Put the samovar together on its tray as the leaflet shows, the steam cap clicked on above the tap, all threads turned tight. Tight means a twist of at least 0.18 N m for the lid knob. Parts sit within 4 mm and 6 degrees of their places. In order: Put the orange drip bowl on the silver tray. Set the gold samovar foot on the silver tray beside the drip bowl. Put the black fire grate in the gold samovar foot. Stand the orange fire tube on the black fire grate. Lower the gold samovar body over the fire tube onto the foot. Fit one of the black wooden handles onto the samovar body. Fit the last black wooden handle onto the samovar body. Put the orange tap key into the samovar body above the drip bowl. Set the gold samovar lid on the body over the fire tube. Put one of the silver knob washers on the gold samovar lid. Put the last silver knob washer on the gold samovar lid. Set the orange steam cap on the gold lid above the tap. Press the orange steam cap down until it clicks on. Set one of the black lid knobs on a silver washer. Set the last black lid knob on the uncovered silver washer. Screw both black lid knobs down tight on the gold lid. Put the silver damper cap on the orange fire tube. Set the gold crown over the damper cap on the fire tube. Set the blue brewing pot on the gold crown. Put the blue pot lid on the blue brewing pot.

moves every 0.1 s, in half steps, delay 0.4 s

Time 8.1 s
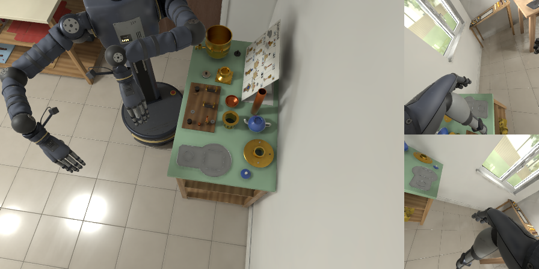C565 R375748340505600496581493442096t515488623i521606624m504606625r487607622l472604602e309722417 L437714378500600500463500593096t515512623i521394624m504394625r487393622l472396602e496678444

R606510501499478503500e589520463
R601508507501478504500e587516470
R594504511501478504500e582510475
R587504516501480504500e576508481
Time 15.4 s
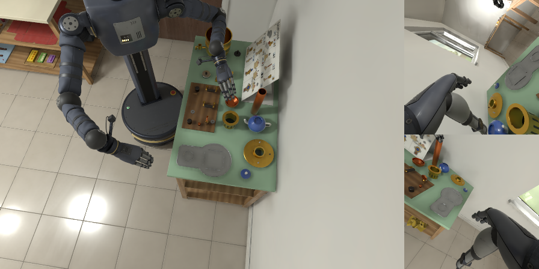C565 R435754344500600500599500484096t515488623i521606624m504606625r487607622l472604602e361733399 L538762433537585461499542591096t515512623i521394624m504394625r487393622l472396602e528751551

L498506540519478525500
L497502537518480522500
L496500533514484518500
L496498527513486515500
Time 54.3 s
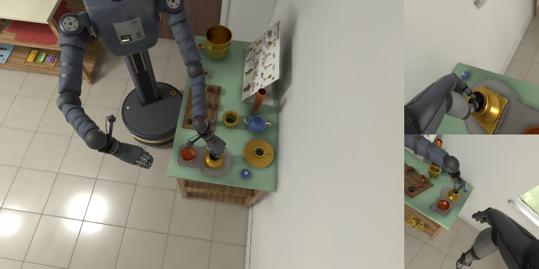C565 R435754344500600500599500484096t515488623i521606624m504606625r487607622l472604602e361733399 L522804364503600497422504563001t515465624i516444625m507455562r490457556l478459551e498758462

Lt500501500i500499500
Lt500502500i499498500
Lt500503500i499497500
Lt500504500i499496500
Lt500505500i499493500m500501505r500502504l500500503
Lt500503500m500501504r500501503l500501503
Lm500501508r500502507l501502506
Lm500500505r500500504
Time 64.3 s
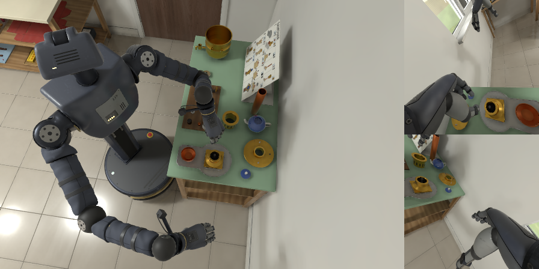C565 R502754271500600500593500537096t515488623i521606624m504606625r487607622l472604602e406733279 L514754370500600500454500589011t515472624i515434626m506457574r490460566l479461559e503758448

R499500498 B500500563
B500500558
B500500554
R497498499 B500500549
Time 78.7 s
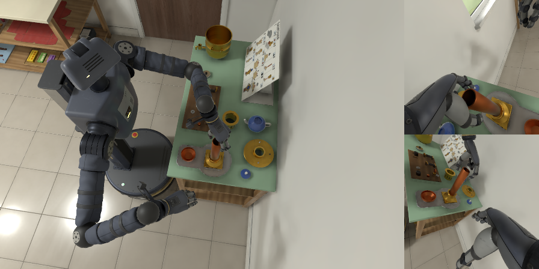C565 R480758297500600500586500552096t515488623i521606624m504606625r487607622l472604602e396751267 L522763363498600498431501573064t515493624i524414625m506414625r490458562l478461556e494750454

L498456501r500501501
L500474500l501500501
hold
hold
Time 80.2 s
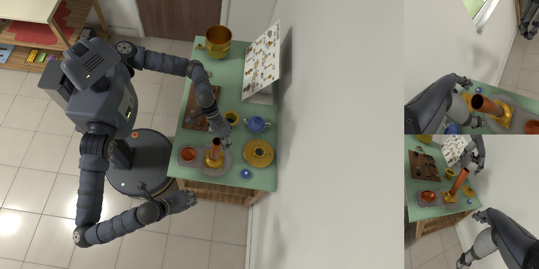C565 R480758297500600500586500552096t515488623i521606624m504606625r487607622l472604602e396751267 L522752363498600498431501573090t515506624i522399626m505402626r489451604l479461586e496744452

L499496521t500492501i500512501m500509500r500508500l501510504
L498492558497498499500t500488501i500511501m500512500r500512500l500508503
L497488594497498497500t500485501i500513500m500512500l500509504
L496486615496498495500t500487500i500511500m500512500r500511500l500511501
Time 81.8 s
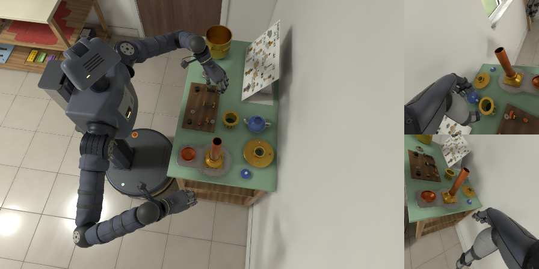C565 R480758298500600500586500552096t515488623i521606624m504606625r487607622l472604602e396751267 L520745428509599489428514568046t515483624i521424625m504422625r488422622l473420609e474750509

L496502590497498497500
L498500577497498499500
L498500559497498499500e449482517
L498502551499498498500e479538499
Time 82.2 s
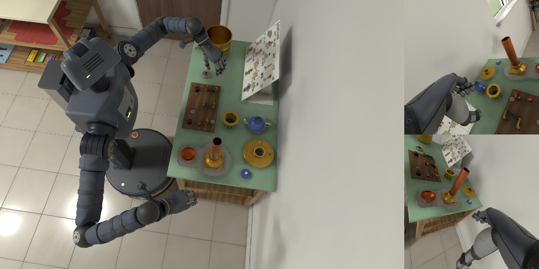C565 R480758298500600500586500552096t515488623i521606624m504606625r487607622l472604602e396751267 L518745457514598485428520566046t515484624i521423625m504423625r488422622l473420609e445743531

L498504553499498498500e491560490
L498502553499498498500e494552489
L496504573497498497500e489554487
L496508602496498495500e484562482
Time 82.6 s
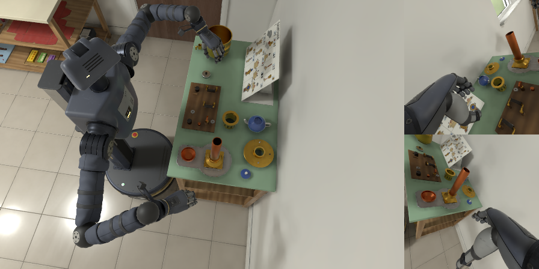C565 R480758297500600500586500552096t515488623i521606624m504606625r487607622l472604602e396751267 L518744472516597483428524565046t515484624i521423625m504423625r488422622l473420609e434740536

L493516620496498495500
L494524624496498495500
L495534621496496495500
L494540618496496495500
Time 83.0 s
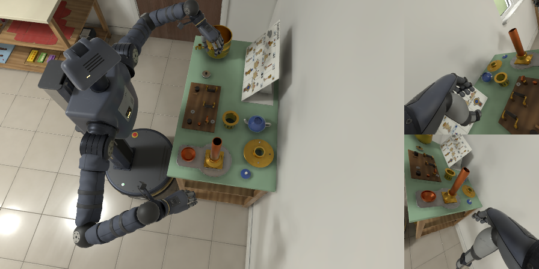C565 R480758297500600500586500552096t515488623i521606624m504606625r487607622l472604602e396751267 L518745484519597482427526564046t515484624i521423625m504423625r488422622l473420609e432749534

L494548616498498494500
L495552613498498494500
L497554613498498494500e492486509
L497554613496498495500e498476513
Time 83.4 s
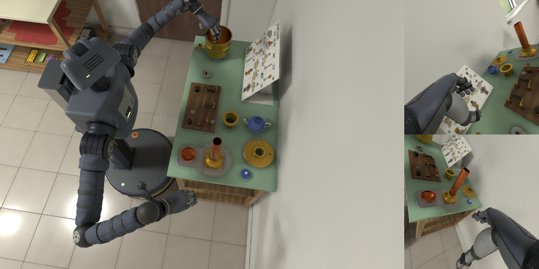C565 R480758298500600500586500552096t515488623i521606624m504606625r487607622l472604602e396751267 L517750510524595478427532561046t515484624i521423625m504423625r488422622l473420609e429760530

L497552613496496495500e513472513
L496552611498496494500
L497554587499498496500
L498554553499498498500
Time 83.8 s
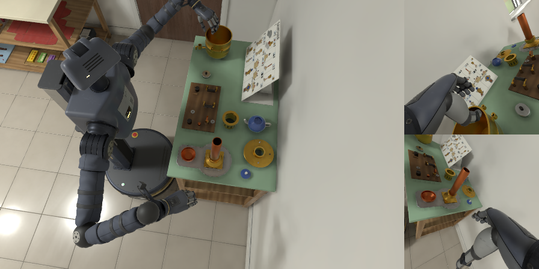C565 R480758298500600500586500552096t515488623i521606624m504606625r487607622l472604602e396751267 L515762538529593476428538559046t515484624i521423625m504423625r488422622l473420609e427760530

L500540525
L501518508
L501504502502500499500
hold
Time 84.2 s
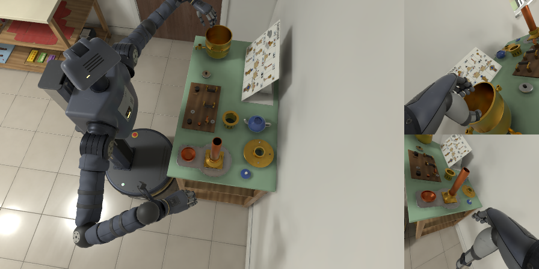C565 R480758298500600500586500552096t515488623i521606624m504606625r487607622l472604602e396751267 L515774558533591473429542556046t515484624i521423625m504423625r488422622l473420609e433755531

hold
hold
hold
L499520498
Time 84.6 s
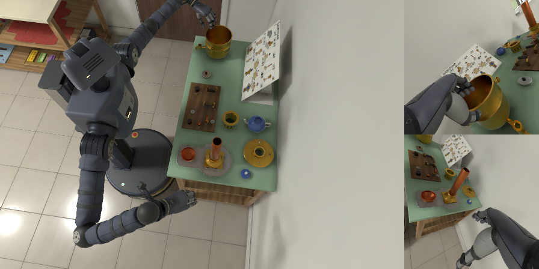C565 R480758297500600500586500552096t515488623i521606624m504606625r487607622l472604602e396751267 L515778561533591474429542556046t515484624i521423625m504423625r488422622l473420609e433755531

L501542497
L502556499
L502556499
L500546500
L500534500
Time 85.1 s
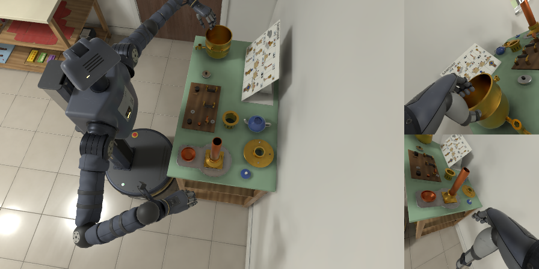C565 R480758297500600500586500552096t515488623i521606624m504606625r487607622l472604602e396751267 L515782560533591474429542556046t515484624i521423625m504423625r488422622l473420609e434757530

L500518500
hold
hold
hold
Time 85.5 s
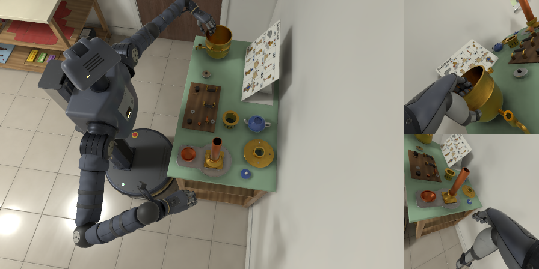C565 R480758298500600500586500552096t515488623i521606624m504606625r487607622l472604602e396751267 L515792560533591474429542556046t515484624i521423625m504423625r488422622l473420609e436759529

Lt500495500i500505500m500505500r500505500l500506500
hold
Lt500495500i500505500m500505500r500505500l500506500
Lt500496500i500505500m500505500r500505500l500505500
Lt500496500i500505500m500505500r500505500l500506500
Lt500496500i500505500m500505500r500505500
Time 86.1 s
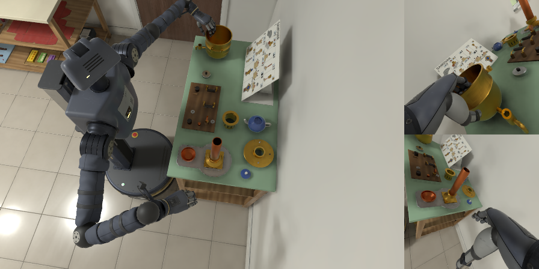C565 R480758298500600500586500552096t515488623i521606624m504606625r487607622l472604602e396751267 L515793560533591474429542556042t515482624i521425625m504425625r488424622l473423609e436759529

Lt500496500i500505500m500505500r500505500l500500501
Lt500496500i500505500m500505500r500505500l500499500
Lt500496500i500505500m500505500r500505500
Lt500495500i500505500m500505500r500505500
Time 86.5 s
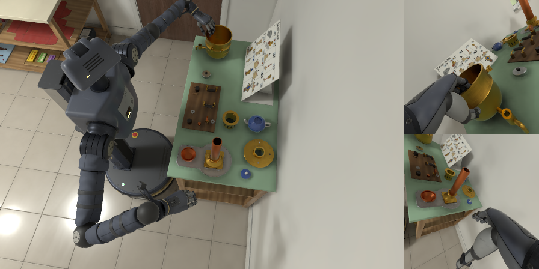C565 R480758298500600500586500552096t515488623i521606624m504606625r487607622l472604602e396751267 L515793560533591474429542556030t515477624i521431625m504432625r488431622l473430609e436759529

Lt500495500i500505500m500505500r500505500
Lt500495500i500506500m500505500r500505500
Lt500495500i500506500m500505500r500505500
Lt500495500i500506500m500506500r500505500
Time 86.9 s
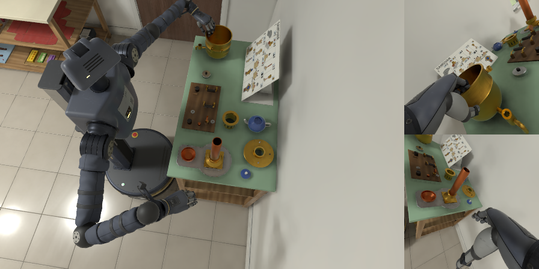C565 R480758298500600500586500552096t515488623i521606624m504606625r487607622l472604602e396751267 L515793560533591474429542556020t515472624i521437626m504438625r488437622l473429609e436759529

Lt500495500i500506500m500506500r500506500
Lt500495500i500501500m500505500r500506500
Lt500493498i499506498m500501499r500506500
Lt502480492i499512494m500502497r500503499l500501500
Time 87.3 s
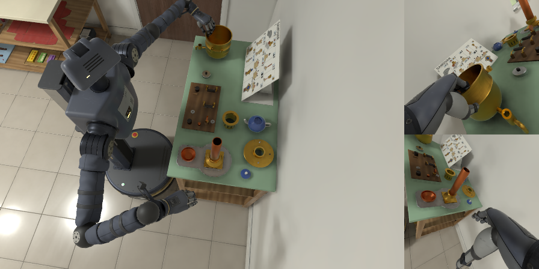C565 R480758298500600500586500552096t515488623i521606624m504606625r487607622l472604602e396751267 L515793560533591474429542556009t515467624i521443626m504443626r488442622l473429609e436759529

Lt503471486i498517492m500505496r501506497
Lt503473487i499513494r501507497
L498488501t502479491i500509496m501504498r501506497l500501500
L498468501t503477490i501511496m501505498r501507497
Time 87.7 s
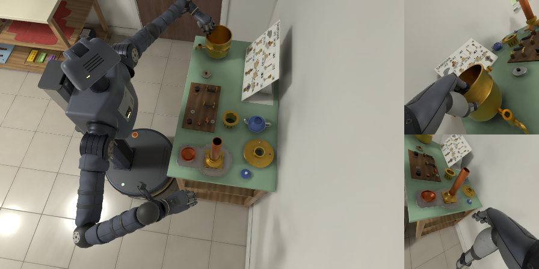C565 R480758297500600500586500552096t515488623i521606624m504606625r487607622l472604602e396751267 L515793560533591474429542556004t515465625i521444626m504448626r487446623l472429609e436759529

L501452502t503474488i500513495m501506497l500501500
L498442501t503471486l500502500
L497450499m500503498
L497460499m500502499l500501500
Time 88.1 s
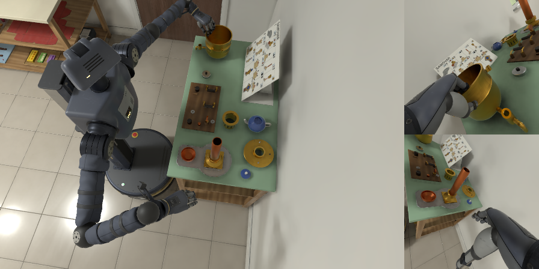C565 R480758298500600500586500552096t515488623i521606624m504606625r487607622l472604602e396751267 L515793560532591474428541556000t515462624i520448625m504448624r487446623l472430609e435759529

Lt503468485i497511495l500501500
hold
hold
hold
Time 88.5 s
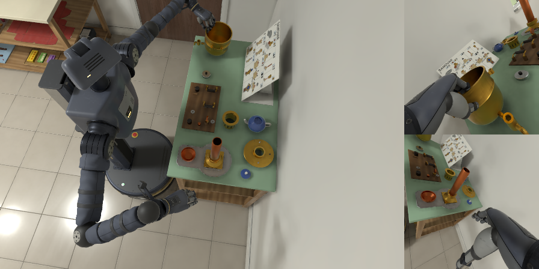C565 R480758298500600500586500552096t515488623i521606624m504606625r487607622l472604602e396751267 L515785560531592475428540556001t516465624i523449625m504450624r488448622l473431609e434757530

Lt502469486m500502499l500501500
L497490497496500493500
hold
hold
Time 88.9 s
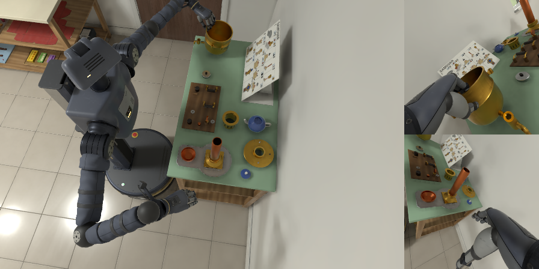C565 R480758298500600500586500552096t515488623i521606624m504606625r487607622l472604602e396751267 L515784561531592475428540556001t516465624i519448624m504450624r488448622l473431609e434757530

hold
L497490499498498494500
L498486494
L505470469498500494500
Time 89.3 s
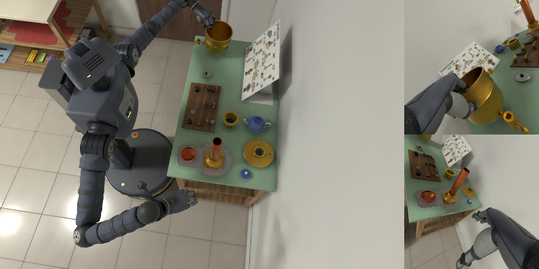C565 R480758298500600500586500552096t515488623i521606624m504606625r487607622l472604602e396751267 L515783560532591474428542556001t516465624i519448624m504450624r488448622l473431609e434757530

L510452442e473524494
L513440424496502495500t502469486m500501500r501505497l500501500e470524493
L513434418
L513434418496500493500
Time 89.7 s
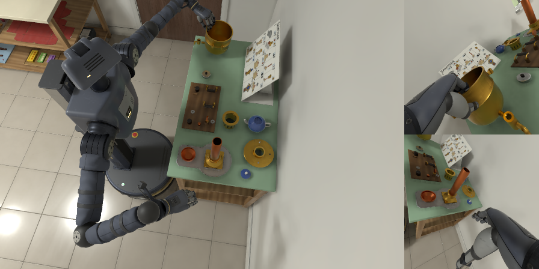C565 R480758298500600500586500552096t515488623i521606624m504606625r487607622l472604602e396751267 L515783560533591474428542555001t516465624i519448624m504450624r488448622l473431609e432759530

L514434420t501468485m500501499
L514434420498502492500
L515434417
L515436417
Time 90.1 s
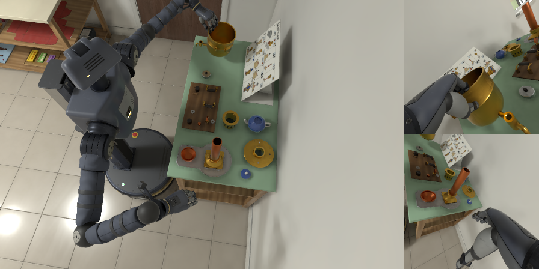C565 R480758298500600500586500552096t515488623i521606624m504606625r487607622l472604602e396751267 L519772543533591474428542556002t516465624i519447624m504450624r488448622l473432609e427763528

L513436418496500493500
L511440417
L510442415
L507448411496502495500e509480508
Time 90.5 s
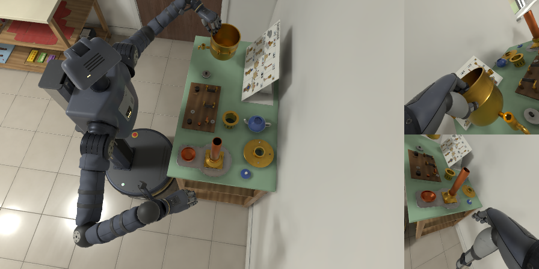C565 R480758298500600500586500552096t515488623i521606624m504606625r487607622l472604602e396751267 L522759526534590474429543556002t515465624i519447624m504450624r488448622l473432609e428764528

L504450410496502493500e509478508
L501456407e512484504
L499462406496500493500e514484504
L496466404i501512496m501500500l499501500e516482503
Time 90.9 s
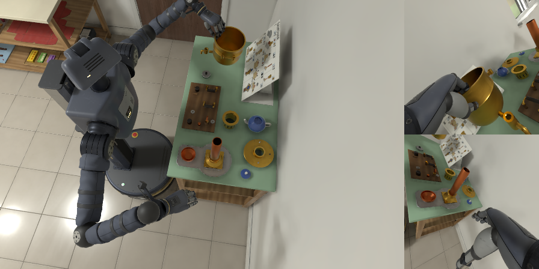C565 R480758298500600500586500552096t515488623i521606624m504606625r487607622l472604602e396751267 L525750510534590473429544556002t515465624i519447624m504450624r488448622l473432609e430762529

L494470403496500493500e515474506
L494470403e519468506
L494472403496502493500e523458507
L494472403i499511496m499500500l498502500e532456502
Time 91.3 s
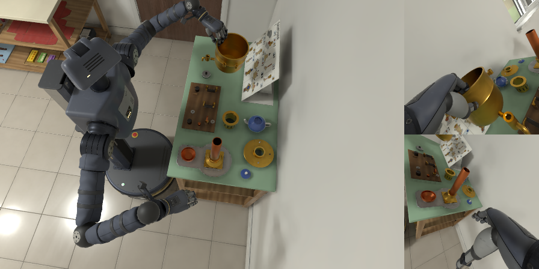C565 R480758298500600500586500552096t515488623i521606624m504606625r487607622l472604602e396751267 L526741487534590472430544556002t515465624i519447624m504450624r488448622l473432609e432754532

L494472403496500493500e551486488
L494470403495500491500t501469486m500505497e574520468
L496470403e586532455
L496472403
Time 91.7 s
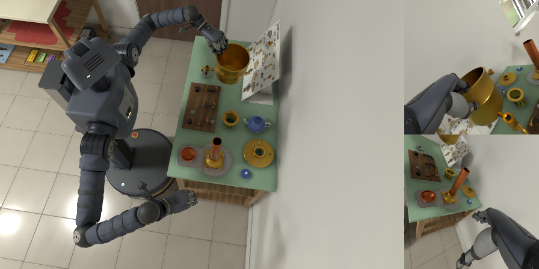C565 R480758298500600500586500552096t515488623i521606624m504606625r487607622l472604602e396751267 L525737469535589471431545557002t515465624i521447625m505449624r488448622l473431609e435746534

L493472401496500493500
L493470401
L492470404496502493500
L492472404m500503498r500505497l499503500
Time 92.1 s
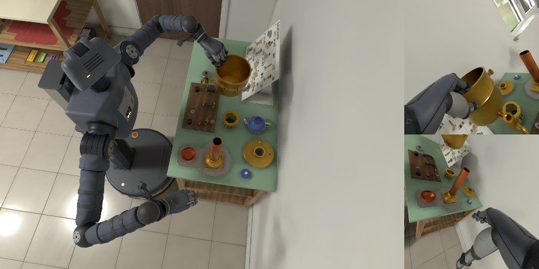C565 R480758298500600500586500552096t515488623i521606624m504606625r487607622l472604602e396751267 L524733448535589471432546557002t515465624i521446625m504450624r488448622l473432609e450747528

L492472404
L492472404496500493500
L492472404
L490474404
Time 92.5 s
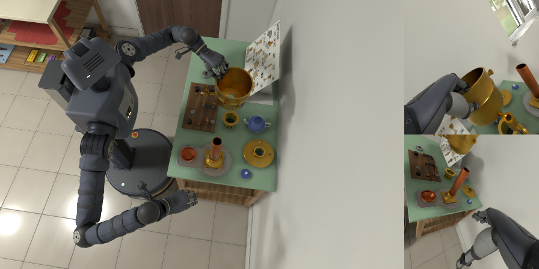C565 R480758298500600500586500552096t515488623i521606624m504606625r487607622l472604602e396751267 L523729424536588470432547557002t515465624i521446625m504450623r488448622l472432609e474749509

L488474405
L482472407496502493500
L469470411
L446472425
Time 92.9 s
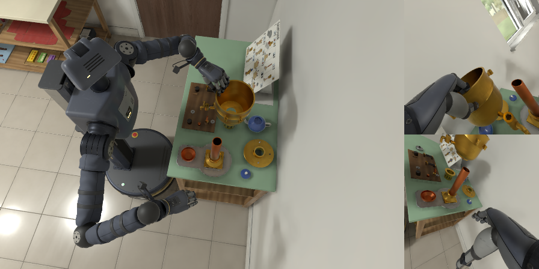C565 R480758297500600500586500552096t515488623i521606624m504606625r487607622l472604602e396751267 L522725402536588469433548556002t516465624i521446625m504451623r487449621l472433609e488746490

L430476441496500493500
L435492462
L453508478
L474508492
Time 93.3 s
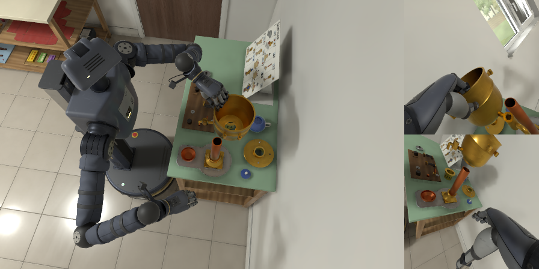C565 R481758297500600500586500552096t515488623i521606624m504606625r487607622l472604602e396751267 L517720382537587468433549557002t516465624i521446625m504450623r487449621l472433609e496741471

L489500499t500468485m500502499r501504498l500503500
hold
L496494501
hold
